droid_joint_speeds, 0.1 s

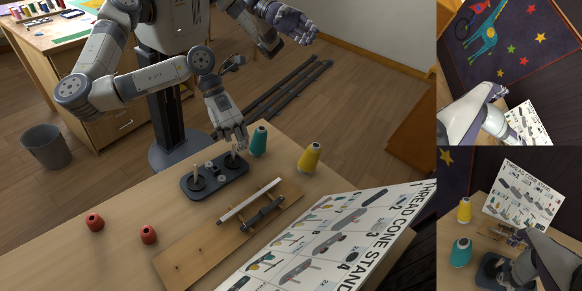R joints 54 56 -52 118 39 -86 75, 565 -258 127, 11 12 -99, 93 -37 6, 64, tips 15 8 124, 23 87 126, 6 87 125, -10 40 66, -21 39 60. L joints 46 20 -40 134 2 -85 140, 544 23 348, 62 -78 -2, -76 -61 22, 96, tips 15 12 123, 21 -106 124, 4 -106 125, -13 -107 122, -28 -104 102. Torso joints 661. Base. Camera 837 -660 601, -44 53 -73, 76 65 2

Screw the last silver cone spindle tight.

[-0.43, 0.35, 0.31, 0.06, 0.23, 0.88, 0.23, 0.56, -0.001, 0.010, 0.000, 0.000, -0.033, 0.000, 0.000, -0.045, 0.000, 0.000, 0.000, 0.000, 0.000, 0.000, 0.000, 0.00, 0.00, 0.00, 0.00, 0.00, 0.00, 0.00, 0.00, 0.000, 0.000, 0.000, 0.000, 0.000, 0.000, 0.000, 0.000, 0.000, 0.000, 0.000, 0.000, 0.000, 0.000, 0.000, 0.000, 0.000, 0.000, 0.00]
